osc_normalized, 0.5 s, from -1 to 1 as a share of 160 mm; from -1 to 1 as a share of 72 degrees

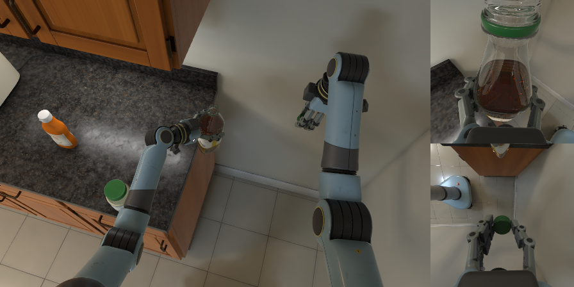R 650 -76 1285, 6 17 -98, 100 3 6, 35. L 668 185 1104, 68 -55 -49, -67 -74 -10, 73. Camera 122 27 2039, 45 13 -88, 28 -96 0

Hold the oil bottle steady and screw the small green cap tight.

[0.000, -0.001, 0.000, 0.000, 0.000, 0.000, 0.54, 0.012, -0.668, 0.035, 0.041, 0.012, -0.185, -0.28]
